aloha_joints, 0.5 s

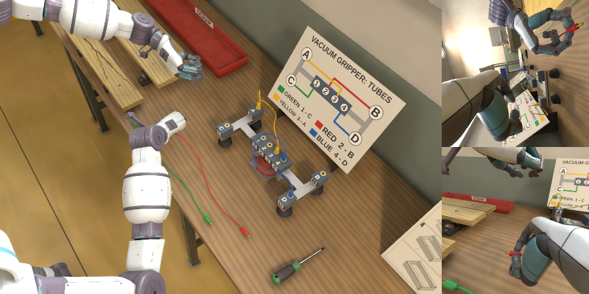R joints 47 11 -53 100 9 -66 68, 676 202 50, 9 47 -88, 100 0 10, 0, tips 25 43 133, 27 70 135, 9 55 80. L joints 111 52 -120 82 14 37 1, 847 221 234, 80 -42 -42, 42 90 -11, 9, tips 24 -37 133, 26 -79 135, 9 -55 93. Torso joints 533. Camera 321 -635 1229, 32 46 -83, 82 -57 0
[1.930, 0.912, -2.091, 1.434, 0.239, 0.651, 0.010, 0.08, 0.024, -0.037, 0.133, 0.026, -0.079, 0.135, 0.009, -0.055, 0.093, 0.812, 0.189, -0.918, 1.746, 0.161, -1.144, 1.183, 0.00, 0.025, 0.043, 0.133, 0.027, 0.070, 0.135, 0.009, 0.055, 0.080, 0.533]

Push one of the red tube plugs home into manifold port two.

[1.930, 0.912, -2.091, 1.435, 0.239, 0.651, 0.010, 0.08, 0.023, -0.037, 0.133, 0.026, -0.079, 0.135, 0.009, -0.055, 0.092, 1.001, 0.408, -1.039, 1.906, 0.182, -1.319, 0.857, 0.00, 0.027, 0.059, 0.125, 0.030, 0.056, 0.127, 0.009, 0.055, 0.079, 0.533]
